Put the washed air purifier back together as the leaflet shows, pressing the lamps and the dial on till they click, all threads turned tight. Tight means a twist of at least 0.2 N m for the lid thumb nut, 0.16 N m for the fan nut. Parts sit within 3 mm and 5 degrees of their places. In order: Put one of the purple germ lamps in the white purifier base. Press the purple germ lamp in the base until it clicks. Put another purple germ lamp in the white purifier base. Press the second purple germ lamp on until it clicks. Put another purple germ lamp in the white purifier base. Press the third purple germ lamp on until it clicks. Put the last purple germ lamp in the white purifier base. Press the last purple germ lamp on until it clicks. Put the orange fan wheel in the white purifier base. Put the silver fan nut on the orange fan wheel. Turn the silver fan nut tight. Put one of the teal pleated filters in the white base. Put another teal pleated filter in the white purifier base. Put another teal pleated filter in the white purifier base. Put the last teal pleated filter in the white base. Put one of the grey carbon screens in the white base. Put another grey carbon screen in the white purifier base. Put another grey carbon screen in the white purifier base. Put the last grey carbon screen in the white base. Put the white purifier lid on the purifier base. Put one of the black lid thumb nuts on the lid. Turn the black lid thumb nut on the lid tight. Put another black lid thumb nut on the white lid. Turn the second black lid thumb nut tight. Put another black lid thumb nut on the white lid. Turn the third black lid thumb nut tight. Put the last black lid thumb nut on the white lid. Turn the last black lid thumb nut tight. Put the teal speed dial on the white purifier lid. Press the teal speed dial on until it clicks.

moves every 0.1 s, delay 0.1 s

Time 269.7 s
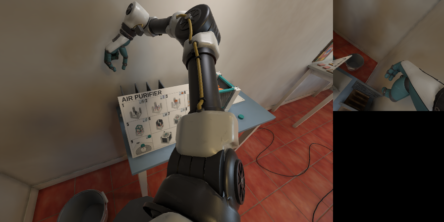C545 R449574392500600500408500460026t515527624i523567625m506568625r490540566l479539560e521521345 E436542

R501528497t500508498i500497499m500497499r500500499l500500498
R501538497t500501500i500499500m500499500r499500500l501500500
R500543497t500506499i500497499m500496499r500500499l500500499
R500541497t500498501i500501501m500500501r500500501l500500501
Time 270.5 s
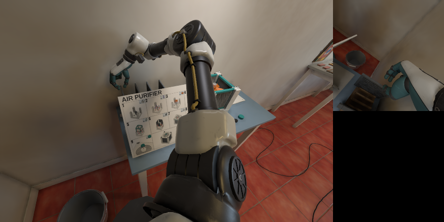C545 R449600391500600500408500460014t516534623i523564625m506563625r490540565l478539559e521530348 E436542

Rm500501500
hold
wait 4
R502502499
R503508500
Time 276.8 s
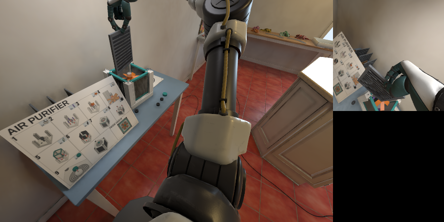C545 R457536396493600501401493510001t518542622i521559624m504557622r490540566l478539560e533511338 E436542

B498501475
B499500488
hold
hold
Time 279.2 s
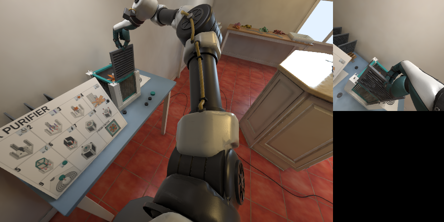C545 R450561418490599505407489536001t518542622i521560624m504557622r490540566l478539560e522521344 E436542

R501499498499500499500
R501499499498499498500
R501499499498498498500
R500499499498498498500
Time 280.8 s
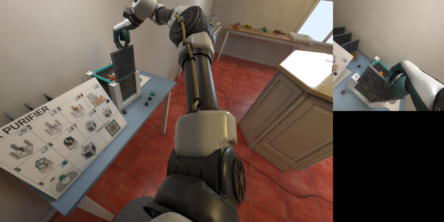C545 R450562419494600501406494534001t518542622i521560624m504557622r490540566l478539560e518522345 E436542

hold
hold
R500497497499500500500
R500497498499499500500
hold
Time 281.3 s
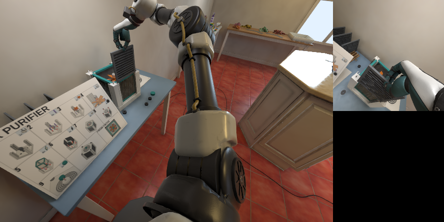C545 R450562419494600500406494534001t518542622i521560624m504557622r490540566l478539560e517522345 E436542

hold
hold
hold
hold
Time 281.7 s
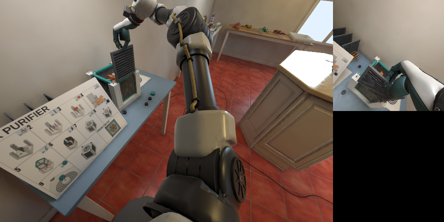C545 R450562419494600500406494533001t518542622i521560624m504557622r490540566l478539560e516523345 E436542

R501498497
hold
hold
R501498497
R502500497
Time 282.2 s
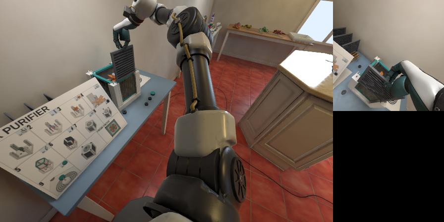C545 R450562419494600500406494533001t518542622i521560624m504557622r490540566l478539560e516523345 E436542

R502501497
R502501497
R501501497
R501501497
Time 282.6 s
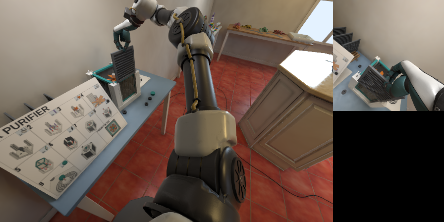C545 R450563419494600500406494533001t518542622i521560624m504557622r490540566l478539560e517523345 E436542

R501501498
R501501498
R501501497
R500501497
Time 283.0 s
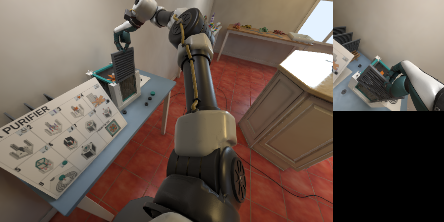C545 R450564419494600500406494533001t518542622i521559624m504557622r490540566l478539560e517523345 E436542

R501498498
R501497497
hold
hold
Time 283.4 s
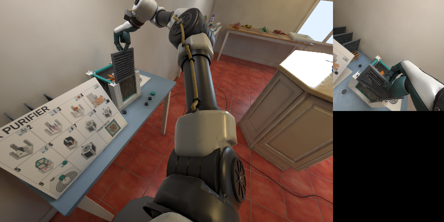C545 R450564419494600500406494533001t518542622i521560624m504557622r490540566l478539560e517523345 E436542

R501498498
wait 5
R501494497
R501491497
R501490497
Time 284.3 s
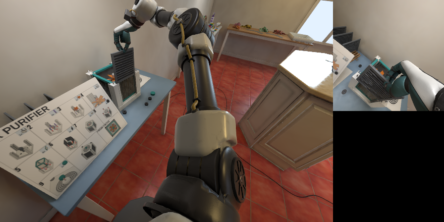C545 R450564419494600500406494533001t518542622i521560624m504557622r490540566l478539560e517523345 E436542

R501491497
R501493498
hold
hold
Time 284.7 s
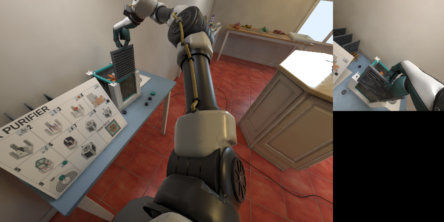C545 R450561419494600500406494533001t518542622i521560624m504557622r490540566l478539560e516522345 E436542

hold
hold
hold
hold
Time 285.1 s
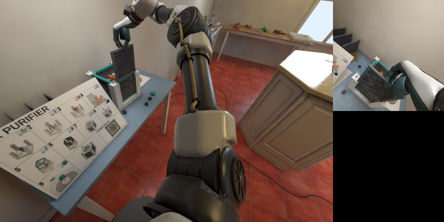C545 R450561419494600500406494533001t518542622i521560624m504557622r490540566l478539560e516523345 E436542

R500500497499500501500
R500501497
R501501497
hold
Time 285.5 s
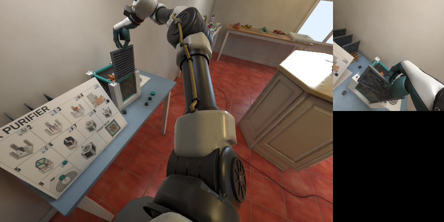C545 R450561419493600499406494533001t518542622i521560624m504557622r490540566l478539560e516523345 E436542

hold
hold
hold
hold
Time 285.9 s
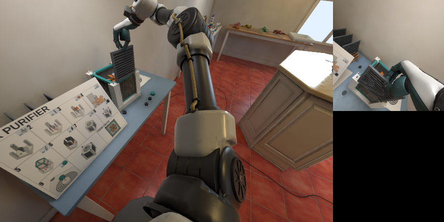C545 R450562419493600499406494533001t518542622i521560624m504557622r490540566l478539560e516523345 E436542

hold
R501498497501500499500
R501498497502500499500
hold
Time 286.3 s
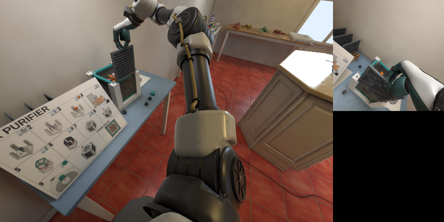C545 R450562419494600500406494533001t518542622i521560624m504557622r490540566l478539560e517523345 E436542

hold
hold
hold
hold
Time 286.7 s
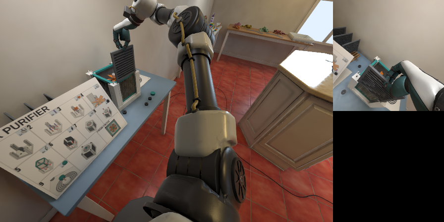C545 R450562419494600500406494533001t518542622i521560624m504557622r490540566l478539560e517522345 E436542

hold
R500499497
R500500497
R501501497
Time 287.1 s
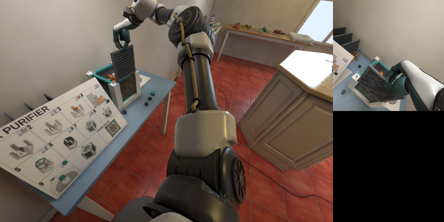C545 R450562419494600500406494533001t518542622i521560624m504557622r490540566l478539560e517522345 E436542

R502501497
R501501498
R501501498
R501501497
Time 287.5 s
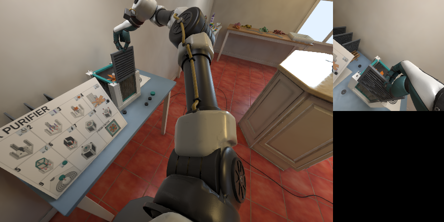C545 R450564419494600500406494533001t518542622i521560624m504557622r490540566l478539560e517523345 E436542

R501501497
R501501497
R501498497
hold
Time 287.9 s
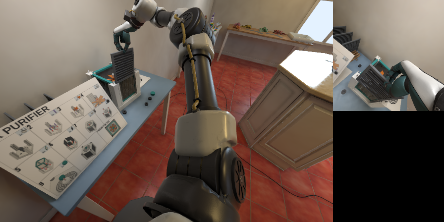C545 R450564419494600500406494533001t518542622i521560624m504557622r490540566l478539560e518523345 E436542

R500497498
hold
hold
hold
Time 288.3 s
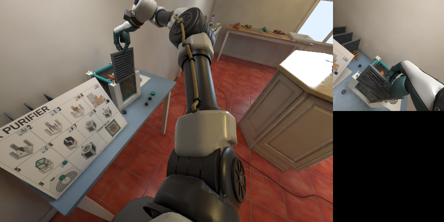C545 R450564419494600500406494533001t518542622i521560624m504557622r490540566l478539560e518523345 E436542

hold
hold
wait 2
R501496497
R501493497
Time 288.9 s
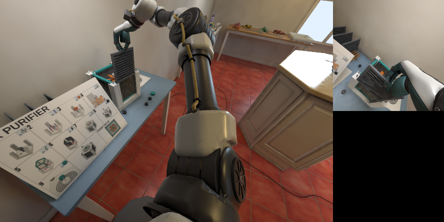C545 R450564419494600500406494533001t518542622i521560624m504557622r490540566l478539560e518523345 E436542

R501491497
R500491497
hold
R501497498
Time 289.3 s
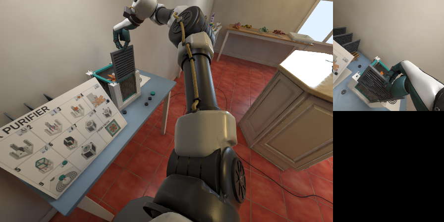C545 R450562419494600501406494533001t518542622i521560624m504557622r490540566l478539560e517522345 E436542

hold
hold
hold
hold
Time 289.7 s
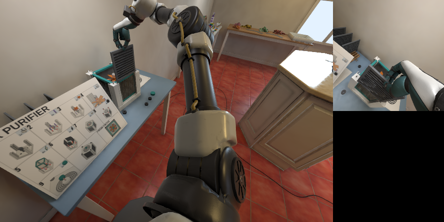C545 R450561419494600500406494533001t518542622i521560624m504557622r490540566l478539560e517522345 E436542

hold
R501498497
R501499497500500501500
hold
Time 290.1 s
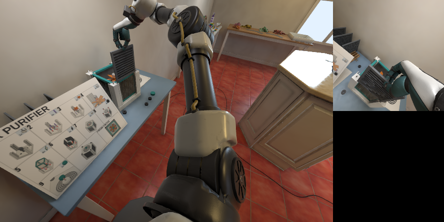C545 R450561419494600500406494533001t518542622i521560624m504557622r490540566l478539560e517522345 E436542

hold
hold
hold
hold
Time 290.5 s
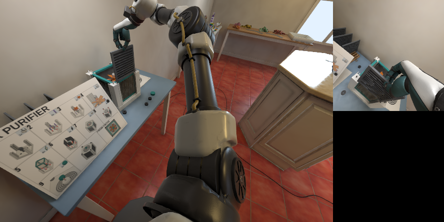C545 R450562419493600500406493533001t518542622i521560624m504557622r490540566l478539560e517522345 E436542

hold
R501499498500500499500
hold
hold
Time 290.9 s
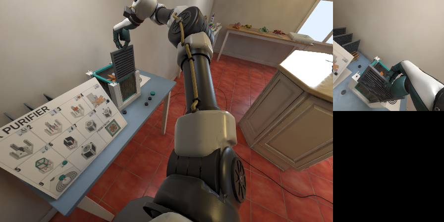C545 R450562419494600500406494533001t518542622i521560624m504557622r490540566l478539560e517523345 E436542

hold
R501498497501500500500
hold
hold
